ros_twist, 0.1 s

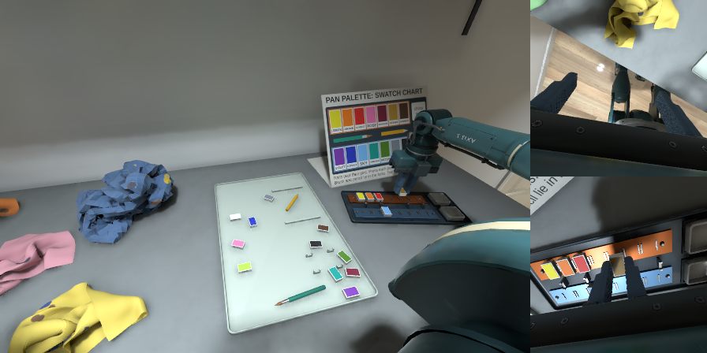R 355 -658 52, -1 0 -100, -53 -85 0, 18. L 283 210 283, 0 0 -100, 0 -100 0, 110. Base. Head -30 36. Camera 105 -44 479, 70 -40 -59, -50 -87 0

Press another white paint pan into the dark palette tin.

right_twist: {linear: {x: -0.020, y: -0.052, z: -0.037}, angular: {x: 0.03, y: -0.01, z: 0.03}}
right_gripper: {position: 0.009}
left_twist: {linear: {x: 0.000, y: 0.000, z: 0.000}, angular: {x: 0.00, y: 0.00, z: 0.00}}
left_gripper: {position: 0.110}
cmd_vel: {linear: {x: 0.000, y: 0.000}, angular: {z: 0.00}}
head: {pan: 0.00, tilt: 0.00}
